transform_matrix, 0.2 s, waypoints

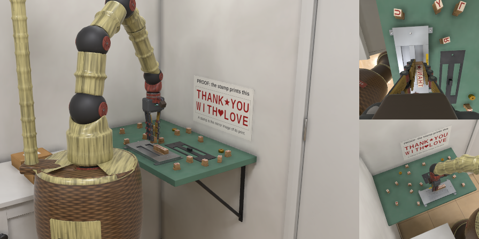R 521 -163 75, 0 0 -100, 65 -76 0, 21. Camera -1448 -416 723, 96 7 -28, 7 -100 1
matrix: 0.760 0.650 -0.002 0.521 0.650 -0.760 0.003 -0.163 0.000 -0.004 -1.000 0.075; gripper: 0.021

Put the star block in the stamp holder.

matrix: 0.760 0.650 -0.002 0.521 0.650 -0.760 0.003 -0.162 0.000 -0.004 -1.000 0.065; gripper: 0.010
